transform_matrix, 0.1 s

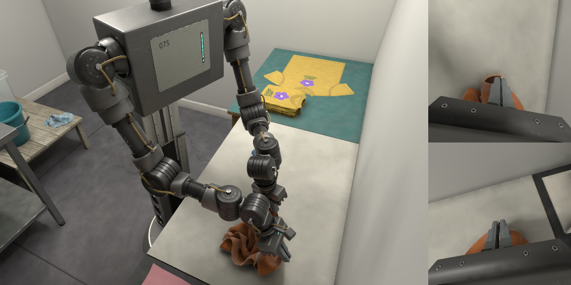R 634 -60 897, 52 18 -84, 32 -95 0, 5. L 498 59 895, 25 16 -95, 97 3 26, 2. Base. Camera 820 -504 1772, -56 50 -67, 69 72 -3
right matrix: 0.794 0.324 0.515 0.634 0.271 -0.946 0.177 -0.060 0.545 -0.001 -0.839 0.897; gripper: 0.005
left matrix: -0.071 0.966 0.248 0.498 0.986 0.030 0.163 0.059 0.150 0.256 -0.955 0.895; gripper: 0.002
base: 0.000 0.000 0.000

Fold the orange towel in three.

right matrix: 0.765 0.299 0.570 0.634 0.238 -0.954 0.181 -0.061 0.598 -0.003 -0.802 0.920; gripper: 0.003
left matrix: 0.018 0.942 0.334 0.502 0.976 -0.089 0.198 0.060 0.217 0.323 -0.921 0.918; gripper: 0.000
